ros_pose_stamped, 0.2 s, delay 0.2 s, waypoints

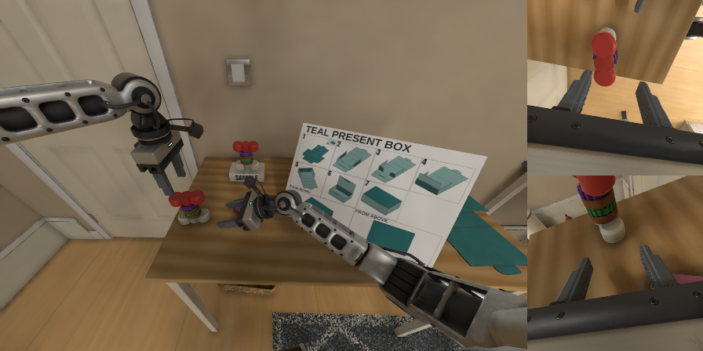R 483 27 39, 34 82 -47, 92 -39 0, 65. L 496 135 186, 0 0 -100, -97 25 0, 60. Base. Camera 123 -17 483, 75 -16 -64, -20 -98 0
right_pose: {position: {x: 0.4833, y: 0.0270, z: 0.0386}, orientation: {x: -0.713, y: -0.474, z: -0.429, w: 0.287}}
right_gripper: {position: 0.0647}
left_pose: {position: {x: 0.4960, y: 0.1348, z: 0.1860}, orientation: {x: -0.612, y: 0.791, z: -0.002, w: 0.001}}
left_gripper: {position: 0.0600}
base: {forward: 0.0000, left: 0.0000, turn_left: 0.000}

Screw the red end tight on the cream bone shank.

right_pose: {position: {x: 0.4678, y: -0.0112, z: 0.0465}, orientation: {x: -0.715, y: -0.472, z: -0.429, w: 0.287}}
left_pose: {position: {x: 0.4772, y: 0.1381, z: 0.2253}, orientation: {x: -0.612, y: 0.791, z: -0.001, w: 0.001}}
base: {forward: 0.0001, left: 0.0000, turn_left: 0.000}
